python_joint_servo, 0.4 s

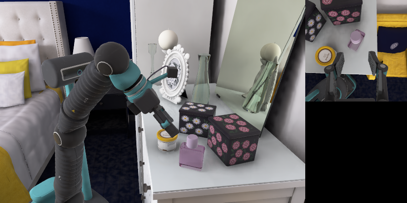R joints 1 11 36 28 105 145, 525 99 1113, 40 45 -80, 75 -66 0, 52. Torso joints 147. Camera 829 -346 1417, -58 71 -40, 78 63 -1
arm.servo_j([0.015, 0.191, 0.630, 0.489, 1.831, 2.530])
arm.gripper.move(0.052)
torso.move(0.147)

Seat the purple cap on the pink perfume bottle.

finish()
